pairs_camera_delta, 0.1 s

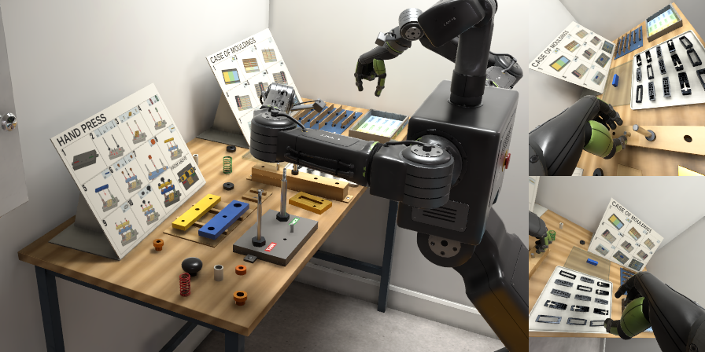R 289 -240 1893, -3 91 42, -69 -32 64, 27, tips 15 18 125, 15 76 126, 7 44 74, -10 40 66, -21 39 60. L 39 -59 1834, -3 90 44, 8 44 -90, 20, tips 15 -30 124, 21 -64 125, 4 -64 125, -13 -65 122, -27 -67 110. Base. Camera 828, 2 -90 -43

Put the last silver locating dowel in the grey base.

R: position x=+0 y=+0 z=+0 grip=+1 thumb thumb_x=+1 thumb_y=+0 thumb_z=+0 index index_x=+0 index_y=+0 index_z=+0 middle middle_x=-1 middle_y=+0 middle_z=-1 ring ring_x=+0 ring_y=+0 ring_z=-1 little little_x=+1 little_y=+0 little_z=-1 | L: position x=+1 y=+7 z=+1 rotation rx=-0.3 ry=+0.0 rz=+0.1 grip=+1 index index_x=+0 index_y=-1 index_z=+0 middle middle_x=+0 middle_y=+0 middle_z=+0 little little_x=+0 little_y=+0 little_z=+0 | base forward=+0 left=+0 turn_left=+0.0
